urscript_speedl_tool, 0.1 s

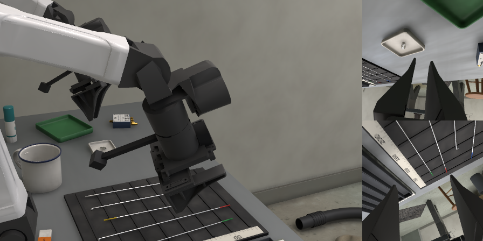R 5 424 672, 33 88 33, -25 -26 93, 75. L -209 470 1090, 44 87 -21, 37 4 93, 20. Camera 536, 2 40 92, 100 -5 0

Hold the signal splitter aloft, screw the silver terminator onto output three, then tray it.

speedl(in_tool([0.000, 0.000, 0.000, 0.00, 0.00, 0.00]), a=5) # right
rq_move(0) # right
speedl(in_tool([-0.035, -0.086, 0.069, 0.08, -0.03, 0.17]), a=5) # left
rq_move(187) # left
